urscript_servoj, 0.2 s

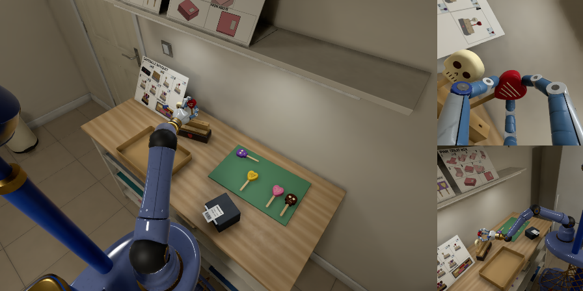R joints -36 58 15 80 29 -57 30, 676 481 229, 94 34 0, 29 -82 49, 44, tips 0 -30 146, 27 16 146, -25 15 146. Torso joints 588. Base. Camera 12 -321 1026, 50 46 -74, 67 -74 -1
servoj([-0.6356, 1.0117, 0.2696, 1.4040, 0.5102, -0.9987, 0.5153])
rq_move(176)
set_thumb([0.000, -0.030, 0.146])
set_index([0.027, 0.016, 0.146])
set_middle([-0.025, 0.015, 0.146])
set_torso([0.588])
set_base([0.000, 0.000, 0.0000])

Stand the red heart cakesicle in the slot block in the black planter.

servoj([-0.6407, 1.0254, 0.2682, 1.3943, 0.5075, -1.0073, 0.5166])
rq_move(203)
set_thumb([0.000, -0.020, 0.143])
set_index([0.012, 0.008, 0.141])
set_middle([-0.010, 0.008, 0.141])
set_base([0.000, 0.000, -0.0002])
